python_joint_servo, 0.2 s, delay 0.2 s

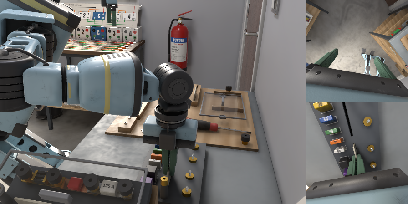R joints 112 101 -86 99 -89 85 -61, 344 -625 850, 0 0 -100, 85 -52 0, 3. L joints 13 120 34 113 121 -90 37, 418 369 1046, 0 0 -100, 0 -100 0, 110. Torso joints 344. Base. Camera 128 -1147 1255, 29 87 -39, 95 -32 0
right.servo_j([1.959, 1.770, -1.493, 1.733, -1.550, 1.489, -1.059])
right.gripper.move(0.003)
left.servo_j([0.223, 2.095, 0.601, 1.970, 2.110, -1.570, 0.640])
left.gripper.move(0.110)
torso.move(0.344)
base.move(0.000, 0.000, 0.000)

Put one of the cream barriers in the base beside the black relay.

right.servo_j([1.941, 1.765, -1.512, 1.728, -1.554, 1.453, -1.060])
right.gripper.move(0.000)
left.servo_j([0.220, 2.098, 0.602, 1.969, 2.112, -1.569, 0.641])
